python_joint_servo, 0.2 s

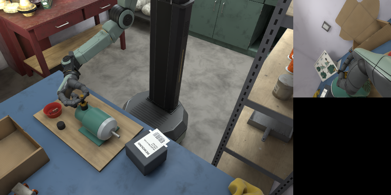R joints 8 20 52 92 -63 -15, 678 166 147, -5 100 -7, 99 4 -9, 1, tips 23 41 129, 24 68 131, 8 54 76, -13 51 67. Torso joints 789. Base. Camera 976 764 771, -54 -47 -70, -66 75 0
arm.servo_j([0.141, 0.356, 0.904, 1.599, -1.103, -0.259])
arm.gripper.move(0.001)
arm.move_thumb(0.023, 0.041, 0.129)
arm.move_index(0.024, 0.068, 0.131)
arm.move_middle(0.008, 0.054, 0.076)
arm.move_ring(-0.013, 0.051, 0.067)
torso.move(0.789)
base.move(0.000, 0.000, 0.000)

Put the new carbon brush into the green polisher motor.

arm.servo_j([0.141, 0.359, 0.897, 1.597, -1.101, -0.267])
arm.gripper.move(0.000)
arm.move_thumb(0.023, 0.049, 0.125)
arm.move_index(0.026, 0.061, 0.127)
arm.move_middle(0.008, 0.053, 0.076)
arm.move_ring(-0.013, 0.050, 0.068)
